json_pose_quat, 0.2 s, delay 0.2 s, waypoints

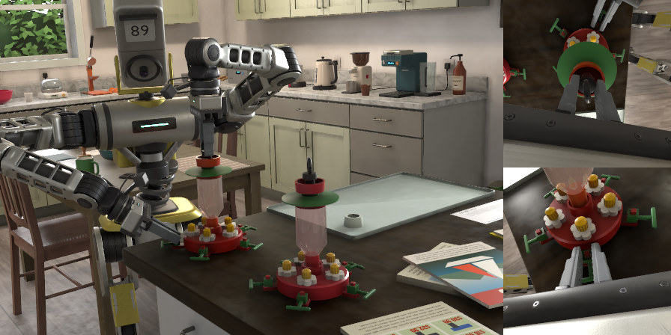R 426 -43 32, 19 80 -57, 97 -23 0, 15. L 447 41 227, -1 -2 -100, -100 8 1, 24. Base. Camera 1742 -346 486, -91 34 -22, 36 93 -5
{"right": {"position": [0.426, -0.043, 0.032], "rotation": [0.287, -0.694, -0.552, -0.363], "gripper": 0.015}, "left": {"position": [0.447, 0.041, 0.227], "rotation": [0.009, 0.677, -0.736, 0.004], "gripper": 0.024}, "base": [0.000, 0.000, 0.000]}

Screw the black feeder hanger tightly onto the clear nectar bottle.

{"right": {"gripper": 0.000}, "left": {"position": [0.447, 0.041, 0.226], "rotation": [0.007, 0.496, -0.868, 0.006], "gripper": 0.000}, "base": [-0.001, 0.000, 0.000]}
